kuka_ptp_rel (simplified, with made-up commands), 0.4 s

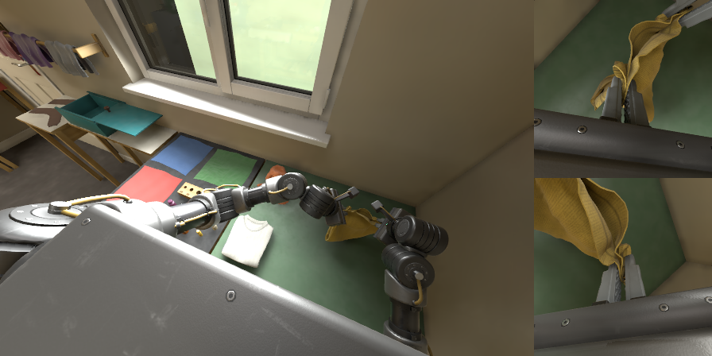R joints 4 6 -11 125 17 -97 -77, 492 -241 197, 52 3 -86, 82 -29 48, 7. L joints 37 4 -56 99 -51 -60 52, 490 -119 201, 44 -54 -72, -87 -44 -21, 6. Torso joints 899. Base. Head 22 53. Camera 118 28 787, 56 23 -80, 37 -93 0

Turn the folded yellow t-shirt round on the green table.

R: PTP_REL {A1 -0.31, A2 -0.16, A3 3.91, A4 -0.07, A5 1.57, A6 -0.14, A7 -2.56}
R: GRIP(7.8)
L: PTP_REL {A1 2.62, A2 -2.61, A3 -2.50, A4 -5.18, A5 2.97, A6 3.00, A7 -3.13}
L: GRIP(7.1)
SET_base({forward -15.3, left -0.3, turn_left 2.53})
